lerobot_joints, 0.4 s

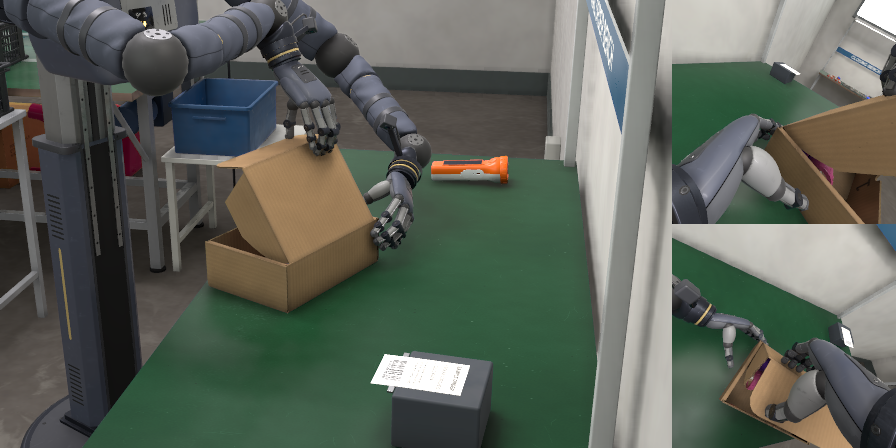R joints 76 5 -89 110 48 -100 100, 412 86 982, -14 0 -99, 99 1 -14, 67, tips 15 5 125, 21 87 125, 4 87 125, -12 87 122, -27 89 109. L joints 29 45 -57 73 138 -45 -32, 483 145 821, -35 -81 -47, -92 40 0, 96, tips 15 12 123, 21 -106 124, 4 -106 126, -13 -107 122, -28 -104 102. Torso joints 750. Base. Camera 1456 -1183 1478, -57 73 -37, 79 61 -1
{"right_j1.pos": 76.1, "right_j2.pos": 5.2, "right_j3.pos": -89.2, "right_j4.pos": 109.6, "right_j5.pos": 48.2, "right_j6.pos": -100.0, "right_j7.pos": 99.7, "right_grip.pos": 70, "right_thumb_x.pos": 14.5, "right_thumb_y.pos": 5.2, "right_thumb_z.pos": 125.0, "right_index_x.pos": 21.0, "right_index_y.pos": 87.0, "right_index_z.pos": 125.1, "right_middle_x.pos": 3.9, "right_middle_y.pos": 87.2, "right_middle_z.pos": 125.3, "right_ring_x.pos": -12.5, "right_ring_y.pos": 87.5, "right_ring_z.pos": 121.8, "right_little_x.pos": -27.2, "right_little_y.pos": 89.2, "right_little_z.pos": 109.1, "left_j1.pos": 29.0, "left_j2.pos": 44.8, "left_j3.pos": -57.0, "left_j4.pos": 73.0, "left_j5.pos": 138.4, "left_j6.pos": -45.0, "left_j7.pos": -31.8, "left_grip.pos": 100, "left_thumb_x.pos": 15.2, "left_thumb_y.pos": 12.2, "left_thumb_z.pos": 122.6, "left_index_x.pos": 21.4, "left_index_y.pos": -106.3, "left_index_z.pos": 124.0, "left_middle_x.pos": 4.3, "left_middle_y.pos": -106.4, "left_middle_z.pos": 125.6, "left_ring_x.pos": -12.7, "left_ring_y.pos": -106.5, "left_ring_z.pos": 121.7, "left_little_x.pos": -27.8, "left_little_y.pos": -104.5, "left_little_z.pos": 102.1, "t1.pos": 750.2, "forward.pos": 0.0, "left.pos": 0.0, "turn_left.pos": 0.0}

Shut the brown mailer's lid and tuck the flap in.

{"right_j1.pos": 73.0, "right_j2.pos": 4.1, "right_j3.pos": -96.6, "right_j4.pos": 111.8, "right_j5.pos": 37.4, "right_j6.pos": -100.0, "right_j7.pos": 105.4, "right_grip.pos": 50, "right_thumb_x.pos": 15.5, "right_thumb_y.pos": 12.1, "right_thumb_z.pos": 124.9, "right_index_x.pos": 21.0, "right_index_y.pos": 81.7, "right_index_z.pos": 125.1, "right_middle_x.pos": 3.9, "right_middle_y.pos": 85.2, "right_middle_z.pos": 125.3, "right_ring_x.pos": -12.5, "right_ring_y.pos": 81.5, "right_ring_z.pos": 121.7, "right_little_x.pos": -27.2, "right_little_y.pos": 83.2, "right_little_z.pos": 109.1, "left_j1.pos": 29.1, "left_j2.pos": 44.7, "left_j3.pos": -57.0, "left_j4.pos": 72.8, "left_j5.pos": 138.4, "left_j6.pos": -45.1, "left_j7.pos": -31.7, "left_grip.pos": 100, "left_thumb_x.pos": 15.1, "left_thumb_y.pos": 12.3, "left_thumb_z.pos": 122.6, "left_index_x.pos": 21.7, "left_index_y.pos": -106.3, "left_index_z.pos": 123.7, "left_middle_x.pos": 4.3, "left_middle_y.pos": -106.6, "left_middle_z.pos": 125.6, "left_ring_x.pos": -12.6, "left_ring_y.pos": -106.3, "left_ring_z.pos": 121.9, "left_little_x.pos": -27.8, "left_little_y.pos": -104.0, "left_little_z.pos": 102.2, "t1.pos": 750.2, "forward.pos": 0.0, "left.pos": 0.0, "turn_left.pos": 0.0}
